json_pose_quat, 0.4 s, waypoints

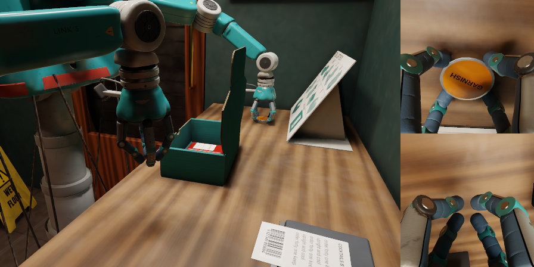R 425 -172 130, 1 8 -100, 76 65 6, 15, tips 0 -14 123, 14 0 123, 0 14 123, -14 0 123. L 508 505 16, 1 -1 -100, -79 61 -1, 49, tips 0 31 123, 31 0 123, 0 -32 123, -31 0 123. Base. Camera 676 -546 340, -36 87 -35, 92 38 1
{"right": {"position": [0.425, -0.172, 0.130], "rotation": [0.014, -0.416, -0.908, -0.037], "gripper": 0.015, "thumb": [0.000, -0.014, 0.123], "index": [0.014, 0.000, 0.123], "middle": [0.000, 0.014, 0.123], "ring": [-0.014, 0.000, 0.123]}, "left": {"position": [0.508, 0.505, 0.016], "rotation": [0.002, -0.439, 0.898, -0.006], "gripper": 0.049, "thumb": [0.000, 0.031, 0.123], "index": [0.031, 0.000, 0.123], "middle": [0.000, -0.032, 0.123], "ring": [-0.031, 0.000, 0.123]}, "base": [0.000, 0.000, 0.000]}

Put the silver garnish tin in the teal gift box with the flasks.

{"right": {"index": [0.015, 0.000, 0.123], "middle": [0.000, 0.015, 0.123], "ring": [-0.015, 0.000, 0.124]}, "left": {"position": [0.507, 0.505, 0.061], "gripper": 0.034, "thumb": [0.000, 0.018, 0.118], "index": [0.011, 0.000, 0.116], "middle": [0.000, -0.011, 0.116], "ring": [-0.011, 0.000, 0.115]}}
